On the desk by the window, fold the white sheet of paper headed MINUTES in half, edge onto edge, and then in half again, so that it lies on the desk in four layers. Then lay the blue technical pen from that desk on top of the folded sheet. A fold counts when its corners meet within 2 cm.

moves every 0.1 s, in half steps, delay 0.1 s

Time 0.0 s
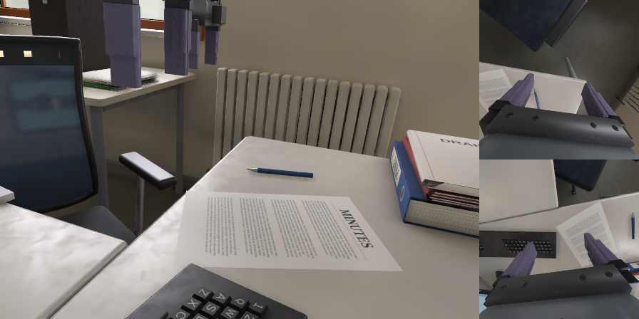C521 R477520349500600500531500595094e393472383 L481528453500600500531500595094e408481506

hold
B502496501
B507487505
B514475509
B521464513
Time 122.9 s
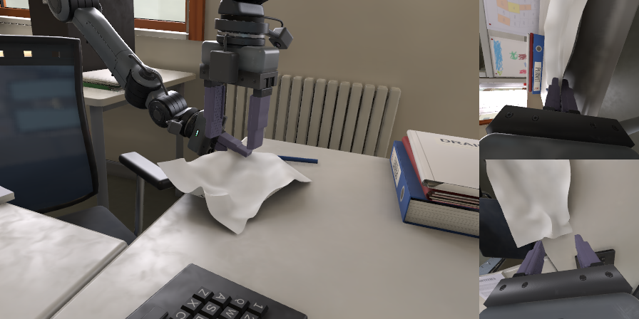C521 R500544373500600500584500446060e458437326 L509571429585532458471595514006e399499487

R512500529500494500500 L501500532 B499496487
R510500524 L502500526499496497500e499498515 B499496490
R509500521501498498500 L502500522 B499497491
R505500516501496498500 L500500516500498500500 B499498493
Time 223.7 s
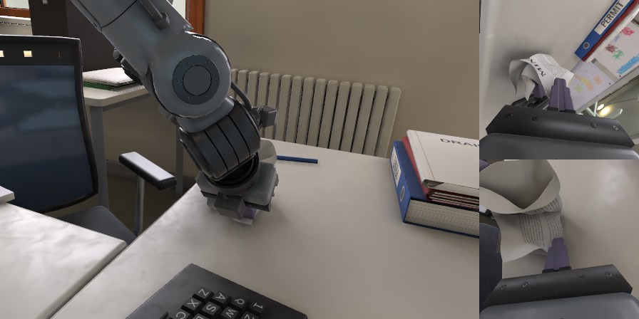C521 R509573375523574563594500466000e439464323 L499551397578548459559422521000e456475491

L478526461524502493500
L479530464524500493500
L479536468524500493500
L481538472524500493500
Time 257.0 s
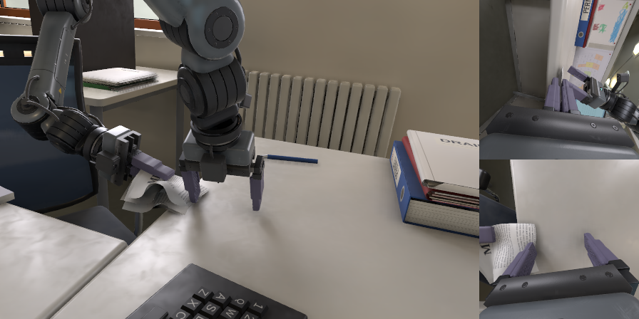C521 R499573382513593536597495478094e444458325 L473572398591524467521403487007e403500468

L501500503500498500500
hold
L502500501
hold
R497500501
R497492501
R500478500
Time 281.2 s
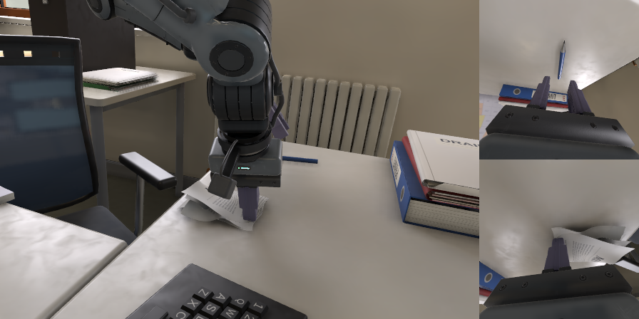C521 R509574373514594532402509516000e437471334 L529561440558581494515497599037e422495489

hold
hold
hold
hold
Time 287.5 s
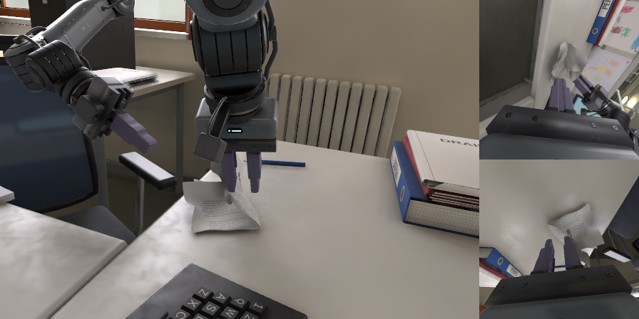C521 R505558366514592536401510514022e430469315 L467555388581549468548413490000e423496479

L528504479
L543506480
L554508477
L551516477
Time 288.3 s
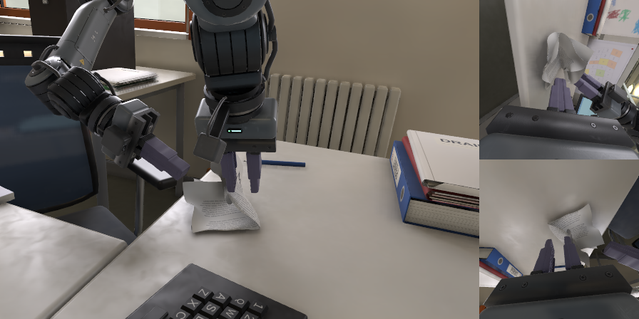C521 R505558366514592536401510514022e430469315 L482561378584544468540411480000e426495466

L504548497
L498538499
L498526499
L497514501
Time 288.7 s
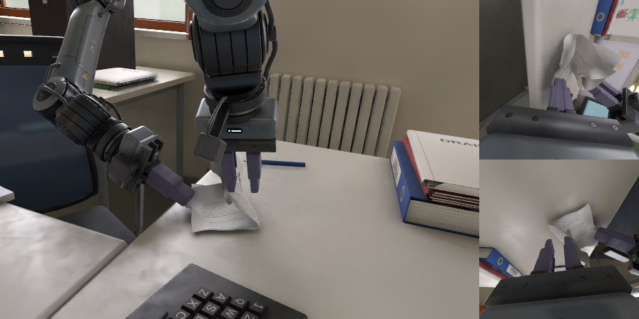C521 R505558366514592536401510514022e430469315 L484572377584545468540411480000e423496459

hold
hold
hold
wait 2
R498500504496486495495
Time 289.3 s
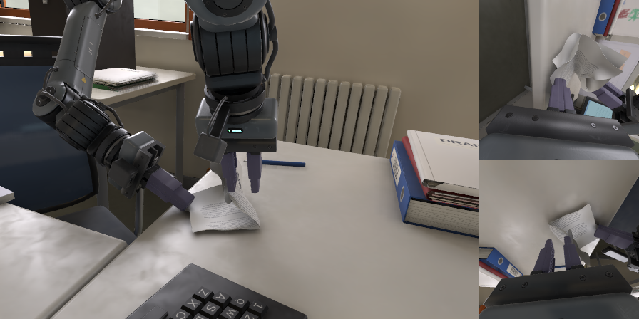C521 R505558366514592536401510514022e430469315 L484573377584544468540410481000e422496458

R499498506490468490487
R500498509484452483500
R500500509482438479484
R499502511480428478500
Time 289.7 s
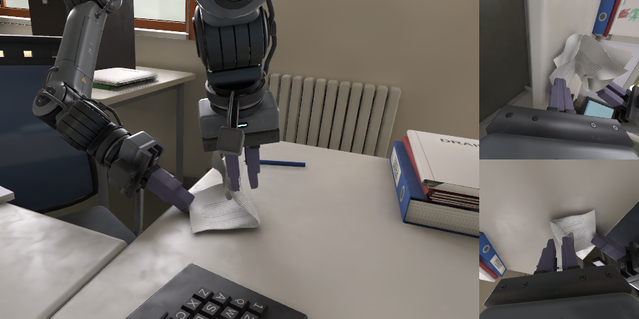C521 R505558368514594531403520485008e432467315 L484573377584544468540410481000e422496458

R501500514480420478495
R500502513480418478500
R501502512479418480500
R500502513480416482500
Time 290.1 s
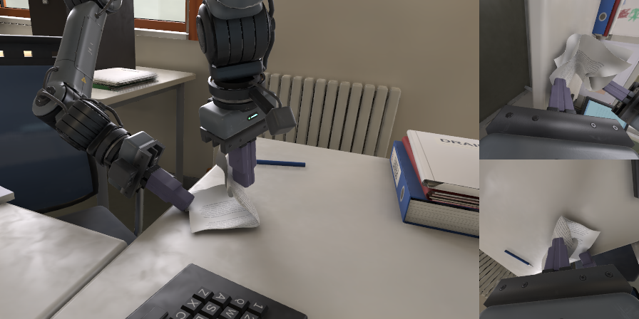C521 R505559370513596525434527430000e437463317 L484573377584544468540410481000e422496458

R502500517482416483500
R501500514483416484500
R500500513483414486500
R500500513483414486500
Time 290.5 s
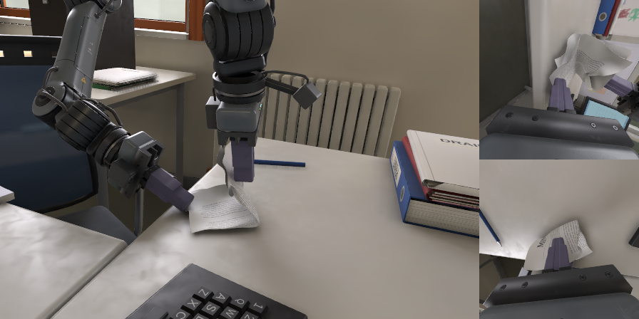C521 R505559373511598519494520402000e443457321 L484573377584544468540410481000e422496458

R501500514483414489500
R501500512485414490500
R500502513484414491500
R496504512486412492500
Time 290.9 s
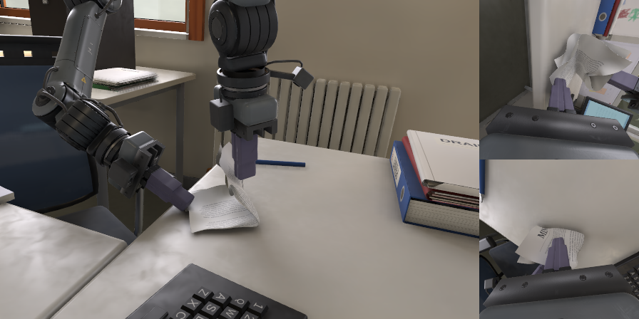C521 R505559376509599514557506418000e449451327 L484573377584544468540410481000e422496458

R498504512487412495500
R498504508487412495500
R495506509488416496500
R485512503491442500500
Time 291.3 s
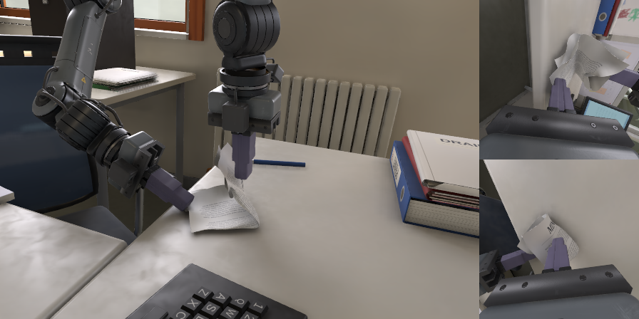C521 R505560378506599508596497471000e453446336 L484573377584544468540410481000e422496458

R478516499493470501500
R474522497494486503500
R475524496494494506500
R477526497494498506500
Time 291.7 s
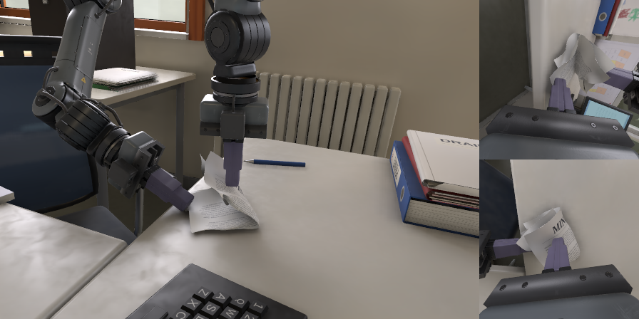C521 R500564378503600504600497494000e454446339 L484573377584544468540410481000e422496458

R480528496494500503500
R483532498496500503500
R490530497
R492528498
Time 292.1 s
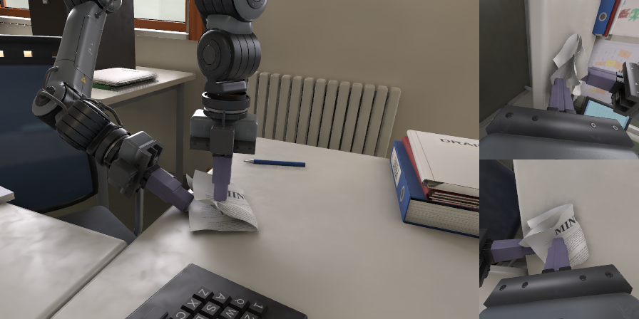C521 R496570377500600501600500495000e453450343 L484573377584544468540410481000e422496458

R494524499
R494518499
R494516499
hold
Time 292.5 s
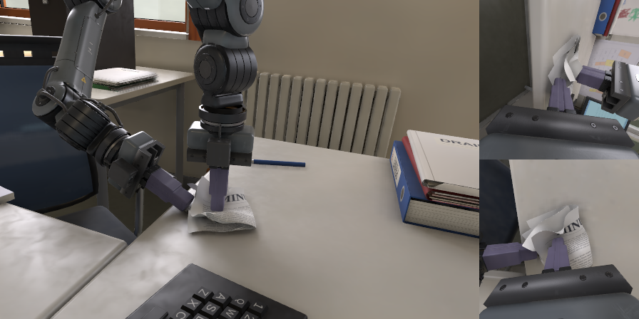C521 R496574377500600500600500495000e451453345 L484573377584544468540410481000e422496458

R496508500499500502500
hold
hold
L497496501
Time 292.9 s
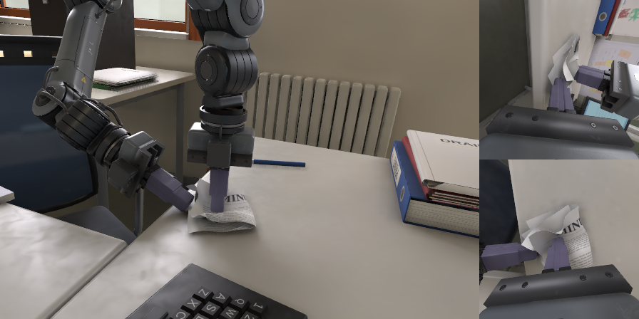C521 R496574377500600500600500495000e451454346 L484573377584544468540410481000e422496458

L491490500
L483486502
L472488505
L459488508
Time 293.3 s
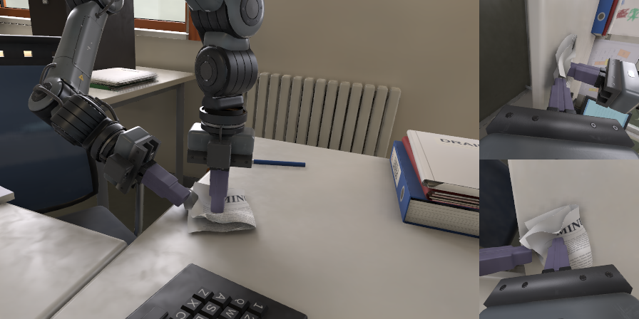C521 R496575377500600500600500495000e451454346 L481571377583545468540411480000e422496460

L450488509500500500510
L449490515500500500507
L451490519498500499522
L455490524499502497500e493504526
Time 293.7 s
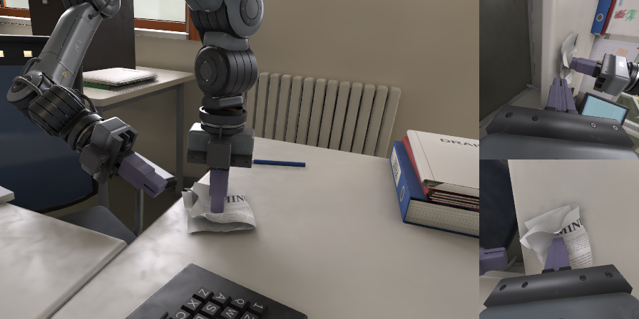C521 R496575377500600500600500495000e451454346 L471568380583545468541411480009e419497464

L457490529499504497535e497502530
L462490532497504496500
L467492532497504496539
L476494528498504495500
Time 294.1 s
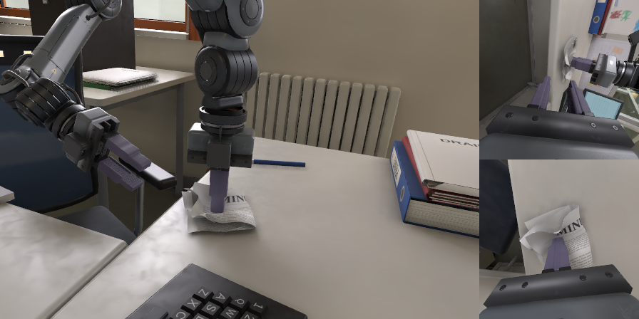C521 R496575377500600500600500495000e451454346 L462566386583543465538410480043e417498471

L484496521499504497500
L492498511
hold
hold
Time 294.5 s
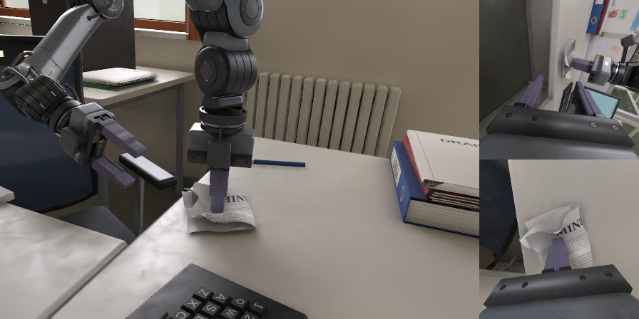C521 R496575377500600500600500495000e451454346 L459565390583541463536409480060e417498476

hold
hold
hold
L497502501
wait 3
R496506500500510500500
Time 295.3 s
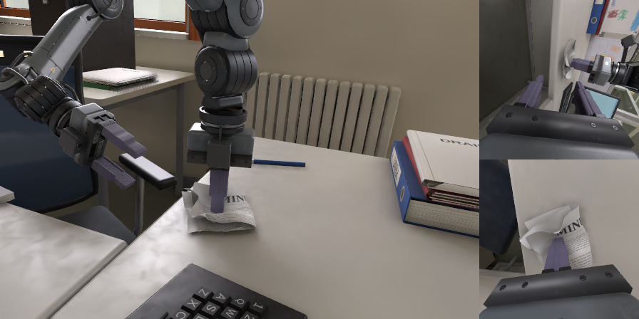C521 R496575377500600500600500495000e451454346 L459565390583541463536409480060e417498476

R495506502500522500500
R492506502500532500500
R490506501500540500500
R489506503502548501500
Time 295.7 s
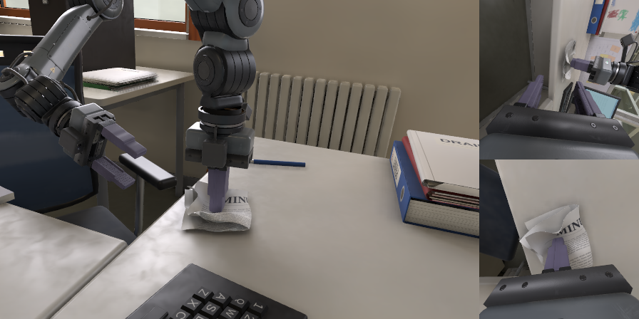C521 R495575378500600500597499477000e450455346 L459565390583541463536409480060e417498476

R489506503502552501500
R489506503500552500500
R488506505500552500500
R488506505501552503500 L497500501
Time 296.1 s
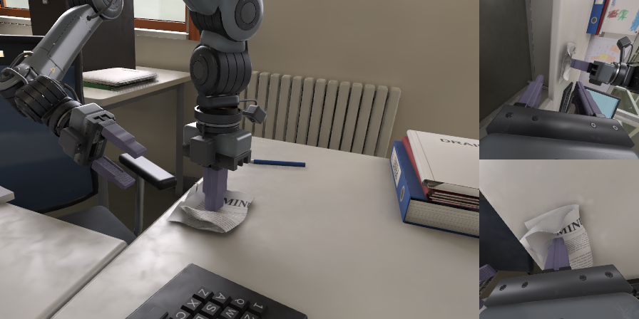C521 R494575378501600500582499443000e449457343 L459565390583541463536409480060e417498476

R489506503501552503500
R489506503500552500500
R486506504500552500500
R488506505500552500500
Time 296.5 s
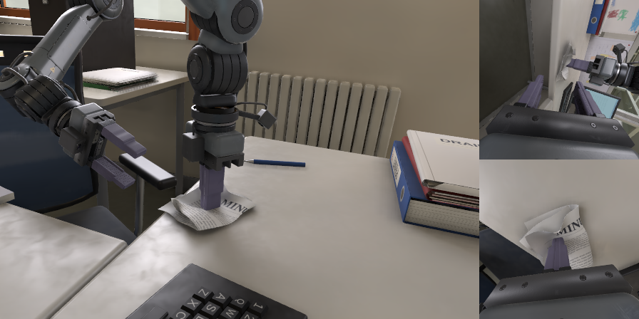C521 R492575379500600500554500416000e447460342 L459565390583541463536409480060e417498476

R488506505500552500500
R487506502502552501500
R486506504502550501500
R486506504500550500500
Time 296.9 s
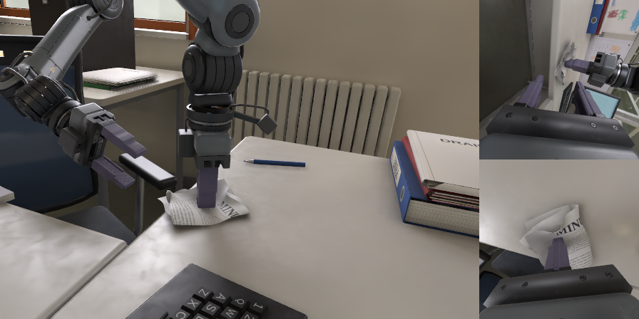C521 R491575379500600500518500402000e445462340 L459565390583541463536409480060e417498476

R486506504500552500500
R487506502500552500500
R487506502500550500500
R486506504500548500500
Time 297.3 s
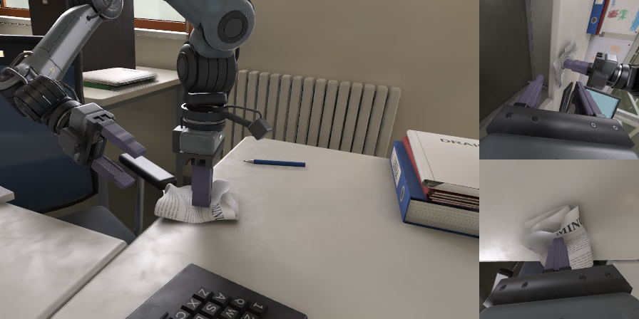C521 R489575380500600500481500402000e443465338 L459565390583541463536409480060e417498476

R488506505500544500500
R489506503500534500500
R492506502500526500500
hold
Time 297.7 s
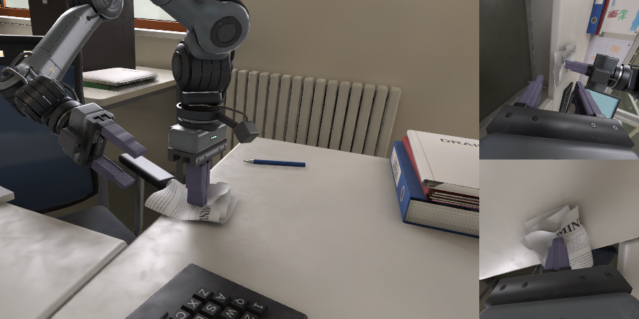C521 R487575381500600500454500411000e440468337 L459565390583541463536409480060e417498476

R496506500502506501500
hold
R496506500500500500500
L499502502498500499503
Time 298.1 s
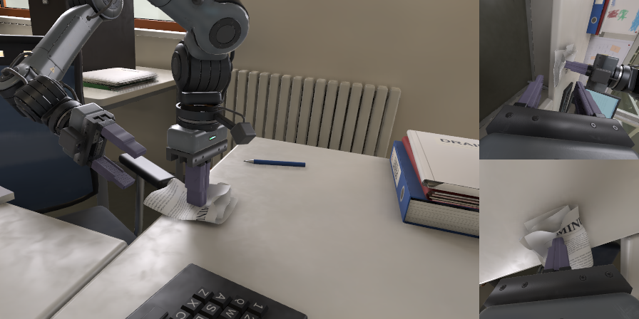C521 R487575381500600500450500414000e440469336 L459565390583541463536409480060e417498476

L504508509498502499500
L508516518496504498505
L517520523495506497500
L522522523493506496500
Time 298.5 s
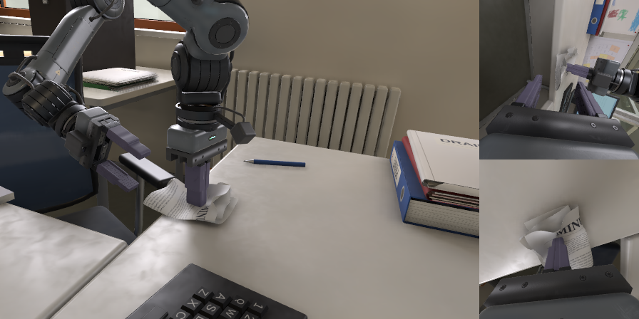C521 R487575381500600500450500413000e440469336 L461568393583539461535408481065e417498477

L527520512
L529514502498502499500
L533506489
L538504484
